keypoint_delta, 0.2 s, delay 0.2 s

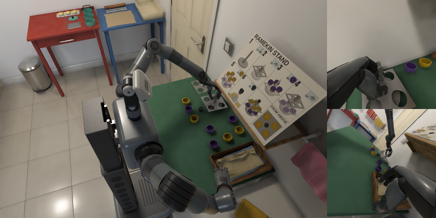R 260 1051 411, 15 96 23, 10 -25 96, 58, tips 17 10 124, 27 84 125, 6 84 124, -16 84 121. L 334 1067 992, 15 86 -48, -96 0 -29, 25, tips 17 -29 123, 26 -70 125, 6 -71 124, -14 -66 121. Base. Camera 1148, -1 77 64, 100 1 0

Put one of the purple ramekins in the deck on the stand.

R500500500500501496501499505t500500500i500500500m500500500r500500500 L500500500486500496515500505t500510501i501494500m500495500r499490500 B500500500
